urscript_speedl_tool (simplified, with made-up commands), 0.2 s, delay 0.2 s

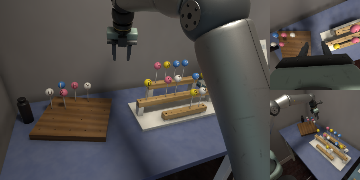R -40 264 681, -3 96 26, 99 0 10, 45. Base. Camera 543, 3 52 85, 100 -6 0

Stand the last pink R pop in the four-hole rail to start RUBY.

speedl(in_tool([-0.077, -0.221, 0.038, -0.08, 0.13, 0.23]), a=5)
rq_move(150)
set_base([0.000, 0.000, 0.00])
